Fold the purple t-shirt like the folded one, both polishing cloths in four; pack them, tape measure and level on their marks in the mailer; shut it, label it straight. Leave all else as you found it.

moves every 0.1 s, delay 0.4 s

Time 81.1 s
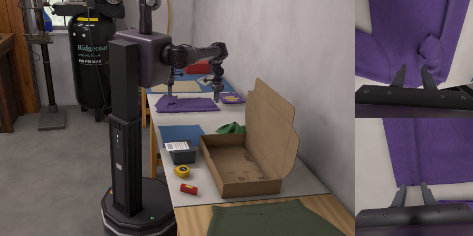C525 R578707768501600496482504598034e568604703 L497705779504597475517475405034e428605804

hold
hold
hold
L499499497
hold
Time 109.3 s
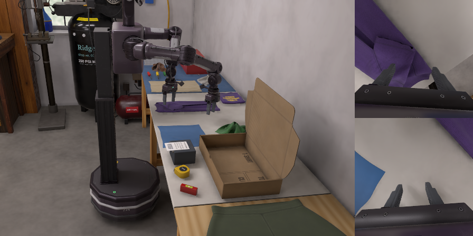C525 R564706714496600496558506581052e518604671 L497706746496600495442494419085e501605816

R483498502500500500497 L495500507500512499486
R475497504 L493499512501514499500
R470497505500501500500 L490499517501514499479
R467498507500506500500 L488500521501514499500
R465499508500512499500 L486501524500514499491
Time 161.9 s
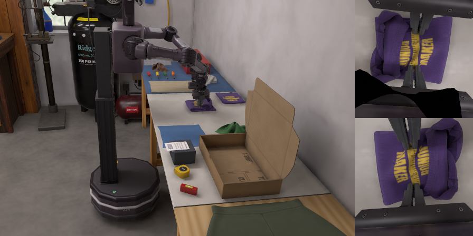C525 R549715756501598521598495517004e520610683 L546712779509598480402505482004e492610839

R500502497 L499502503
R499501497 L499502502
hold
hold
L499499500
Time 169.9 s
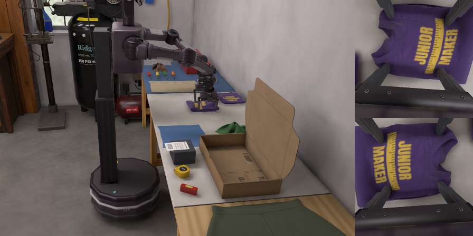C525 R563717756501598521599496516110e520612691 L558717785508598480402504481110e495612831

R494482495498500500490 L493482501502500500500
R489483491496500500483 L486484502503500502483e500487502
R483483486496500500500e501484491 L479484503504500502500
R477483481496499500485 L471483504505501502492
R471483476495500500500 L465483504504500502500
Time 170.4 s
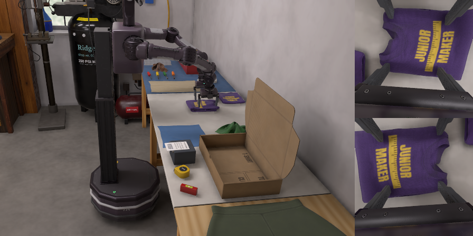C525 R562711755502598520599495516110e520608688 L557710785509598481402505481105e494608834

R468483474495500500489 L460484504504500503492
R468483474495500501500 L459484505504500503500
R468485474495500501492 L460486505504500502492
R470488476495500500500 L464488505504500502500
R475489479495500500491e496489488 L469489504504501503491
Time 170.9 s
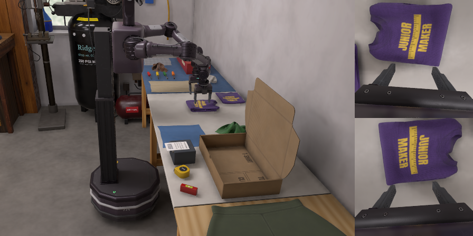C525 R549701745502599511598496517077e519599677 L541701788505599489402503482077e490600843

R481492484495499501500 L477492503504501503500e498492501
R488495489496499501500 L484495503504500502500
R494498494497500500500 L492498502503500502500
hold
L499500499
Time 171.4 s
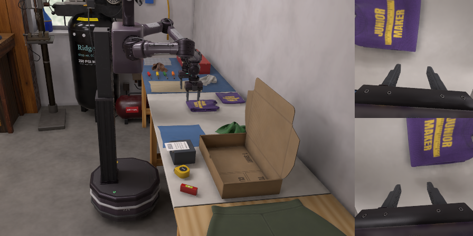C525 R534695734501600502598499518060e516593668 L524695791501600497402501483060e485595849

hold
R498499500
hold
R498499500
L498499499
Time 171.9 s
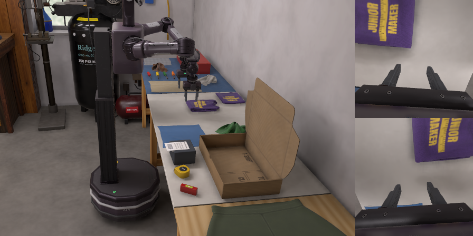C525 R533694733501600500598499518060e516593668 L522694792500600500401500483060e485595848

hold
hold
hold
B499498500
B497492500
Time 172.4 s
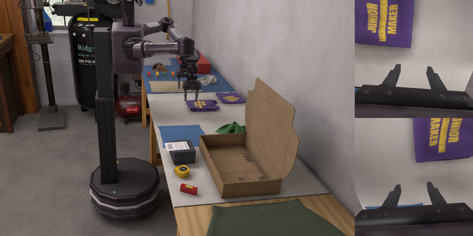C525 R532694733501600500598499518060e516593668 L521694792500600500401500483060e485595848

B494483500
B490474500
B487466500
B484459500
B482452500
R499500500 B480447500
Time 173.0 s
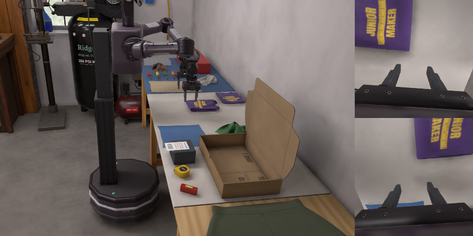C525 R531694727500600499598500518060e515593661 L520694786500600499402500483060e484594841

B478443501
B477440501
B476438500
R499499499 B476437500
B476437500
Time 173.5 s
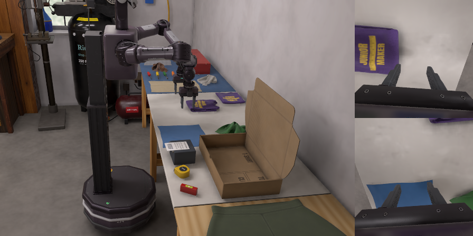C525 R525694698501600500598500518060e509593633 L514694756500600500402500483060e478594813

B477439500
B478443500
L499500501 B479447500
B481452500
B484458500
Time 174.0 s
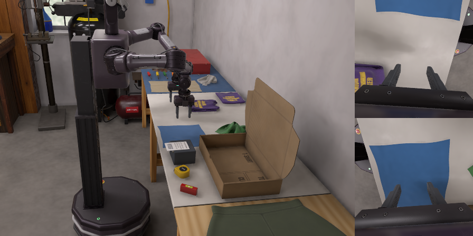C525 R518694661501600500598499518060e502593596 L507694719500600500402500483060e471595776

B487465500
B490473501
B493481501
B496489500
hold
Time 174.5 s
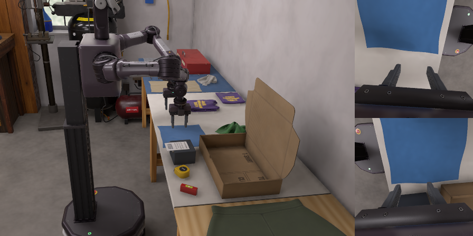C525 R512694634501600500598499518060e496593570 L501694692500600500402500483060e465595749

hold
hold
hold
hold
R505500501500500500495 L505500500500500500495
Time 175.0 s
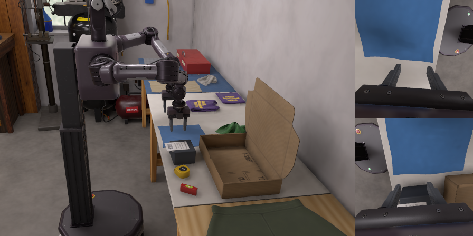C525 R511694629501600500598500518060e495593564 L500694687500600500402500482060e464595744

R513501504500500500489 L514502504500500500489
R522503508 L525504507
R531505512500500500484 L534506509500500500484
R537507514 L541507510
R540507514500500500494 L544507511501500499494
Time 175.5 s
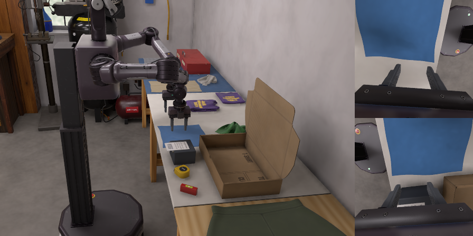C525 R514695629500600500598500518060e496593566 L503695688500600500402500483060e465595743

R539507513e504507532 L542508511e517506473
R536507512501500499494e502508532 L538509510500500499494e516507473
R529507510e501510528 L530508508
R521507507 L521509505
R514508504 L512511503
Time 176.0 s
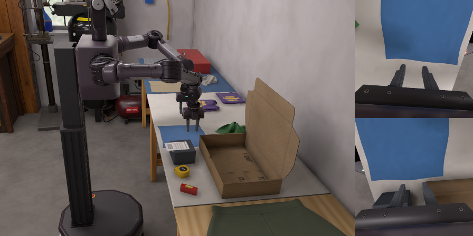C525 R535699636499600500598501518038e499597579 L526699693499600500402499482038e472598732

R508510501 L506513501
R505510500 L503514501
R504510500 L502514501
R503508500 L501511500
R501506499 L500507500
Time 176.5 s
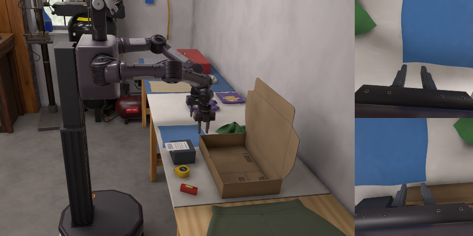C525 R547704639500600500598500518032e500601590 L538706695500600500402500483032e476603723

L499504500
hold
hold
L498498500
hold
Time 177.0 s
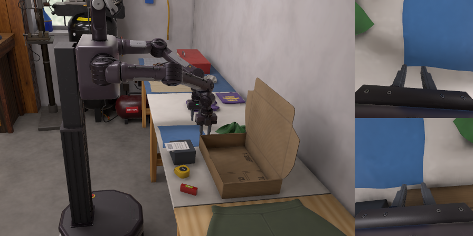C525 R549708639500600500598500518032e499605592 L539711695500600500402500482032e477607721

R499500500 L498500500
R499505500 L499503500
R499510499 L499506500
R500517499 L500511499
R501521500 L500514498
R501520500 L500514499
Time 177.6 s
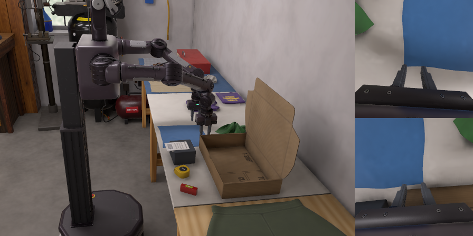C525 R549708639500600500598499518032e499605592 L539712695500600500402500482032e477607721

R500516499 L499512500
R498510499 L498508499
R498505500 L498504499
L498502500
R498502499500500500495 L498501500500500500495
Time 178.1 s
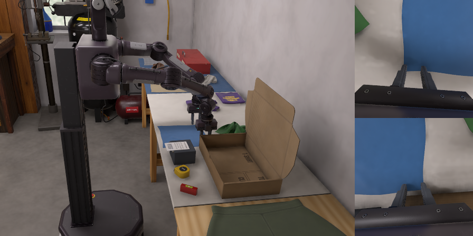C525 R550718639500600500598500518032e498613597 L540719695500600500402500482032e478612717

R497502499 L498501500
R496502499500500500490 L497501500500500500490
R495502498 L495501499
R494502498500500501490 L495501499500500500494
R494502498 L495501499
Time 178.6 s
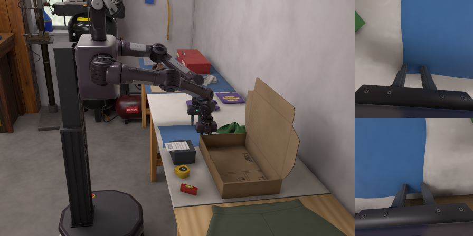C525 R550720639501600500598499518032e498614597 L540720695500600500402500482032e478613716

R495502498500500500490 L496501500500500500495
R495502498 L495501500
R495502498500501500495 L495501500500500500497
R494502498 L495501499
R495502498500500500495 L496501499501500500495
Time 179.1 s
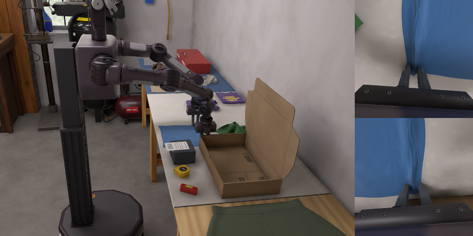C525 R549720639500600500598500518016e498613596 L538720695500600500402500482011e477613718

R495502498 L495501499
R495502498 L495501500
L496501500
hold
hold
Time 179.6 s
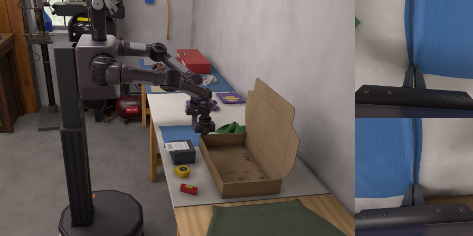C525 R547720639501600500598499517002e499613594 L537720694501600501402501483003e477612719

R497496498500500499500 L497495500500500499500
R497490498500500498500 L497489500500500498500
R497485499501500497500 L496485499501500497500
R495484499501500496500 L494484499501500496500
R492483497501500495500e503486487 L492483499501500495500
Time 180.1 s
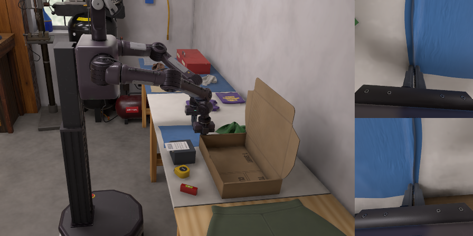C525 R547720638501600500598499518002e499612593 L536720694501600501402501483003e476612721

R490483497501500495500 L491482498501500495500e494487513
R488483497501500495500 L488483498501500495500
R486483497501500495500 L485483497501500495500
R482484496501500495500 L482484496501500495500
R480484495502500495500 L479485496502500494500
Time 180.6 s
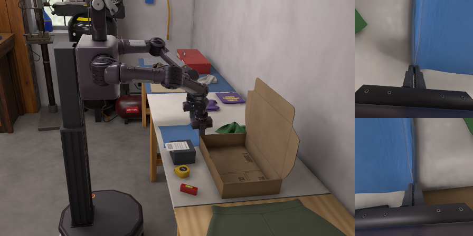C525 R544711638509600502598491517002e500604584 L533711694509600502402509483003e473605730

R478486494502500494500 L476487495502500494500
R475489493501500494500 L474489494501500494500
R473492493501500494500 L473492494501500494500e491495511
R473495494501500494500 L472495495502500494500e492496509
R472499493501500494500 L471498494502500494500e494500507
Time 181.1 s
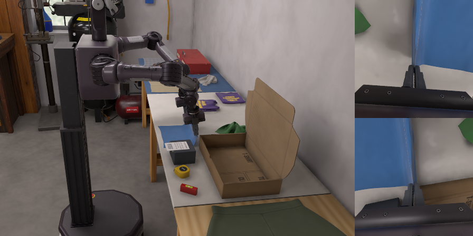C525 R534703636520598504597480517002e498598572 L523703692520598504404520483003e468599740

R472501493501500494500 L471501494501500494500e495501506
R473504493501500494500 L472504495501500494500
R475507494501500494500e500503500 L474507495502500494500
R477510494501500494500 L476510495502500495500
R479511495501500494500 L478511496501500495500
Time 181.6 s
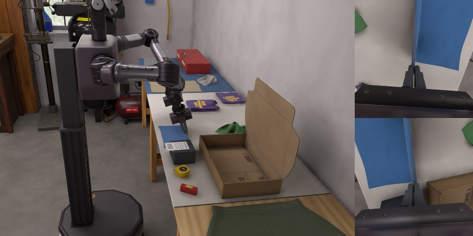C525 R519701633531595506593468517002e496597565 L508701690532595506407532484003e463597746

R482513495501500494500 L481514497501500494500
R485514496501500494500 L484514497502500494500
R488515497501500495500 L487515498502500495500
R490516497501500495500e500519502 L490515498501500495500e499518500
R493515497501500495500e498522497 L493515499501500496500e495521502
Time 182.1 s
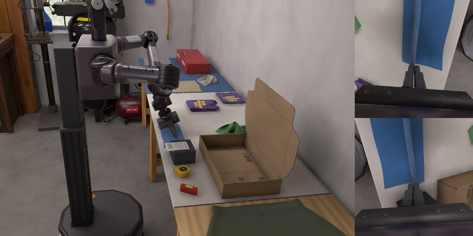C525 R507706631542591508589458516002e497601566 L496706688542590507411543484003e463603746

R495513498501500496500e497518498 L495514500501500496500e496516501
R498512499500500496500 L497512500501500496500e497513500
R499511499500501497500 L498510500501500497500e498510500
R500506499500501498500 L499507501e498506500
R500502499500500499500
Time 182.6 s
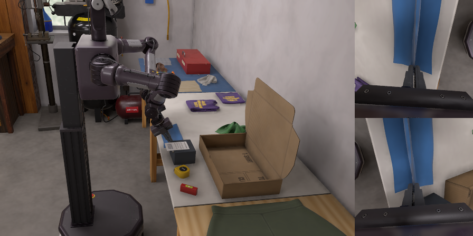C525 R502714631549587509585450515002e497609567 L491714687549587508415550485003e463610746

hold
hold
hold
R502499499e500501496 L501499501
R505499499e499502493 L502499501
